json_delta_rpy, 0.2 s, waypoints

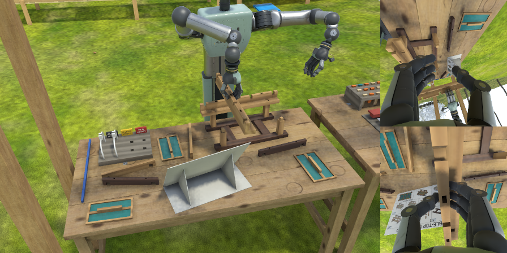R 566 -97 380, -3 -1 -100, -4 100 -1, 14, tips 0 -15 143, 23 16 146, 0 16 146, -23 16 146. L 446 406 381, 29 -50 -82, 95 8 29, 33, tips 0 26 145, 23 -25 146, 0 -25 146, -23 -25 147. Base. Camera 1969 -505 1251, -80 11 -59, 17 98 -6

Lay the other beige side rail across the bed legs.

{"right": {"position": {"x": -7.3, "y": 31.7, "z": 15.3}, "rotation": {"roll": 0.9, "pitch": 0.3, "yaw": 19.5}, "grip": 0.00, "thumb": {"thumb_x": 0.0, "thumb_y": 25.1, "thumb_z": -13.0}, "index": {"index_x": 0.0, "index_y": -16.8, "index_z": -7.0}, "middle": {"middle_x": 0.0, "middle_y": -15.4, "middle_z": -6.1}, "ring": {"ring_x": 0.0, "ring_y": -15.3, "ring_z": -6.0}}, "left": {"position": {"x": -0.2, "y": 0.0, "z": 0.1}, "thumb": {"thumb_x": 0.0, "thumb_y": 0.0, "thumb_z": 0.2}, "index": {"index_x": 0.0, "index_y": -0.1, "index_z": -0.1}, "middle": {"middle_x": 0.0, "middle_y": -0.1, "middle_z": -0.1}, "ring": {"ring_x": 0.0, "ring_y": 0.0, "ring_z": -0.1}}}
